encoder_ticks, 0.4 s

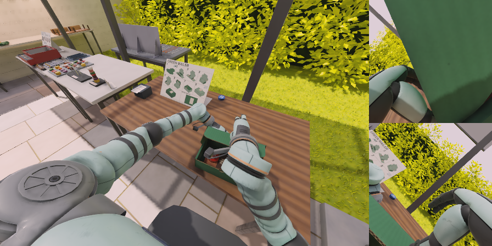R joints 35 -1 -42 129 12 -123 78, 432 6 281, 54 4 -84, 84 5 54, 66, tips 12 0 105, 18 79 106, 4 79 105. L joints 58 22 -44 44 132 -80 -60, 549 47 59, -6 -31 -95, 2 95 -31, 50, tips 13 -8 104, 17 -71 105, 3 -70 105. Torso joints 291. Base. Head 26 42. Camera 109 37 620, 61 32 -72, 43 -90 -3
2452,2039,1570,3516,2184,647,2933,66,12,0,105,18,79,106,4,79,105,2712,2303,1545,2550,3546,1136,1364,50,13,-8,104,17,-71,105,3,-70,105,291,0,0,2048,2341,2527

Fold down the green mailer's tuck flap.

2445,2054,1562,3512,2175,666,2939,66,12,0,105,18,79,106,4,79,105,2717,2297,1546,2539,3546,1134,1362,50,12,-8,105,17,-71,105,3,-70,105,290,0,0,2048,2340,2527
